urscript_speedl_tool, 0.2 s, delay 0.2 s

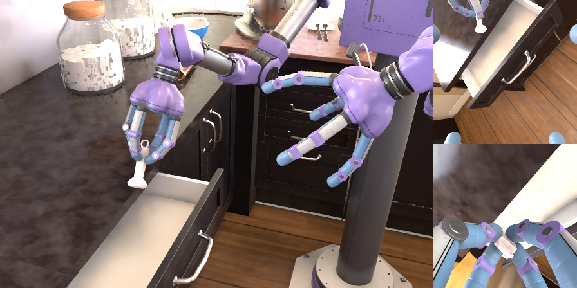R -172 559 905, -30 87 -39, 86 7 -50, 18, tips 0 -18 178, 15 0 178, 0 20 178, -14 0 177. L 167 418 753, -69 67 27, 42 7 90, 195, tips 0 110 179, 110 0 179, 0 -110 179, -110 0 179. Camera 1555, 0 51 86, 100 0 0

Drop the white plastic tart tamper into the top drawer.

speedl(in_tool([0.020, 0.081, 0.087, -0.06, -0.15, 0.66]), a=5) # right
rq_move(251) # right
set_thumb([0.000, 0.000, 0.000]) # right
set_index([0.000, 0.000, 0.000]) # right
set_middle([0.000, 0.000, 0.000]) # right
set_ring([0.000, 0.000, 0.000]) # right
speedl(in_tool([0.000, 0.000, 0.000, 0.00, 0.00, 0.00]), a=5) # left
rq_move(0) # left
set_thumb([0.000, 0.000, 0.000]) # left
set_index([0.000, 0.000, 0.000]) # left
set_middle([0.000, 0.000, 0.000]) # left
set_ring([0.000, 0.000, 0.000]) # left
